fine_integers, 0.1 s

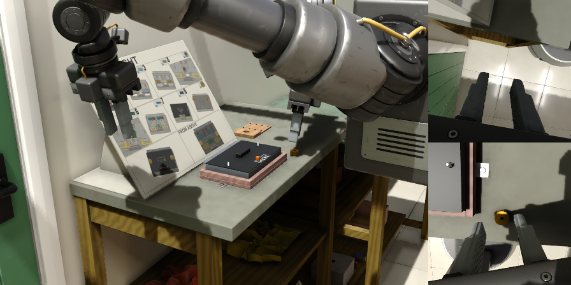R 373 -128 54, 14 5 -99, 34 -94 0, 35. L 474 329 186, 2 -26 -97, -100 -5 0, 27. Base. Camera -169 944 486, 55 -76 -35, -82 -58 -3
37252,-12752,5408,-30621,-5326,-2261,3497,47352,32889,18633,21372,-20323,2878,2709,0,0,0

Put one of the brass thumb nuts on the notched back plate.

37192,-12853,5342,-30650,-5377,-2155,3497,47359,32919,18620,21380,-20330,2866,2709,-12,0,3
